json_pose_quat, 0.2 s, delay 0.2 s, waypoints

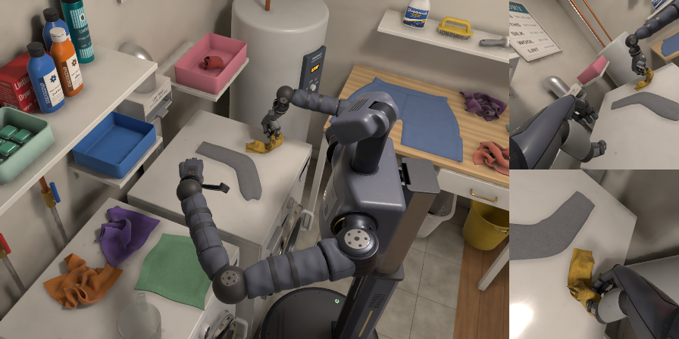R 287 -574 912, -36 17 -92, 83 -40 -40, 8, tips 16 38 123, 21 60 124, 4 61 125, -12 56 121, -28 58 109. L 541 -123 1092, 6 -43 -90, -12 89 -43, 41, tips 15 -19 124, 21 -75 126, 4 -75 126, -13 -75 122, -28 -78 110. Base. Camera 334 937 2224, 1 -70 -71, -100 -8 6
{"right": {"position": [0.287, -0.574, 0.912], "rotation": [0.171, -0.828, -0.522, 0.110], "gripper": 0.008, "thumb": [0.016, 0.038, 0.123], "index": [0.021, 0.060, 0.124], "middle": [0.004, 0.061, 0.125], "ring": [-0.012, 0.056, 0.121], "little": [-0.028, 0.058, 0.109]}, "left": {"position": [0.541, -0.123, 1.092], "rotation": [0.015, -0.063, 0.973, -0.223], "gripper": 0.041, "thumb": [0.015, -0.019, 0.124], "index": [0.021, -0.075, 0.126], "middle": [0.004, -0.075, 0.126], "ring": [-0.013, -0.075, 0.122], "little": [-0.028, -0.078, 0.110]}, "base": [0.000, 0.000, 0.000]}

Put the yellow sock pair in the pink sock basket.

{"right": {"position": [0.304, -0.572, 0.910], "rotation": [0.231, -0.753, -0.588, 0.182], "gripper": 0.005, "thumb": [0.016, 0.040, 0.122], "index": [0.021, 0.059, 0.125], "middle": [0.004, 0.061, 0.124]}, "left": {"rotation": [0.017, -0.070, 0.972, -0.223], "thumb": [0.015, -0.018, 0.124], "index": [0.021, -0.074, 0.125], "middle": [0.004, -0.074, 0.125], "ring": [-0.013, -0.074, 0.122], "little": [-0.028, -0.077, 0.109]}, "base": [0.000, 0.000, 0.001]}
